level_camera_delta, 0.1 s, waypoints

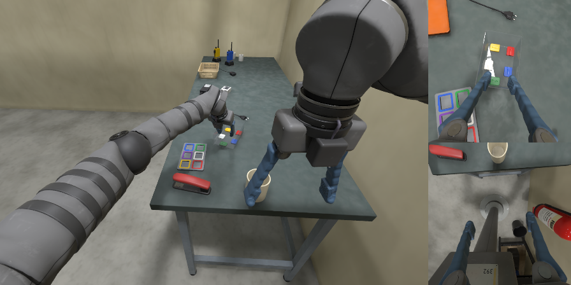R 132 285 207, 0 100 0, 100 0 4, 124. L 54 509 714, 21 85 48, 92 0 -40, 42. Camera 598, 0 63 78, 100 0 0

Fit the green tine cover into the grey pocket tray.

L494521472487501505500
